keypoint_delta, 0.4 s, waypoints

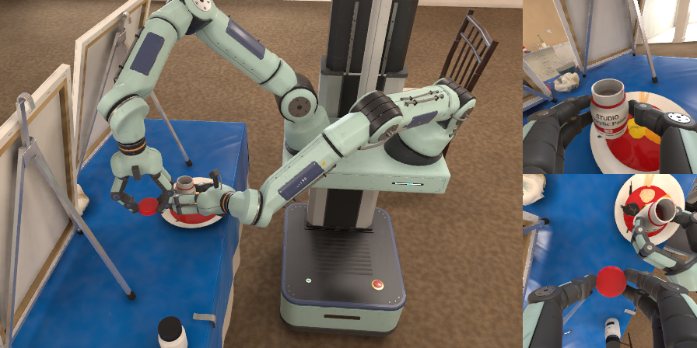R -286 774 782, 0 100 0, 98 -1 20, 40, tips 0 -32 176, 15 31 178, -15 31 178. L -216 867 921, -73 37 58, 67 16 73, 52, tips 0 38 176, 15 -36 178, -15 -37 178. Camera 969, 0 65 76, 100 0 0

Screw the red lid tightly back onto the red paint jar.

R500500500515500503486500497t500519494i500485496m500484495 L529496475474490481505513491t500480495i500516496m500516496
